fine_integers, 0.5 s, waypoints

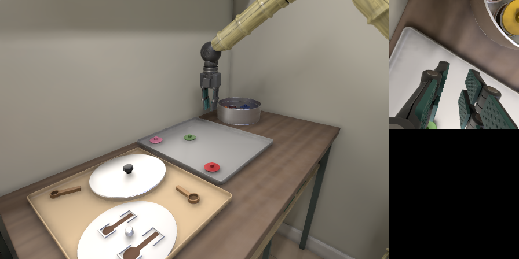R 837 -380 105, 0 0 -100, -100 10 0, 25. Base. Camera 547 555 408, 34 -85 -40, -93 -36 -1
83659,-38021,10482,-21094,23236,51,2513,0,0,0

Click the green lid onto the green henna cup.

87276,-22566,6149,-21089,23214,87,2514,-2,1,-2
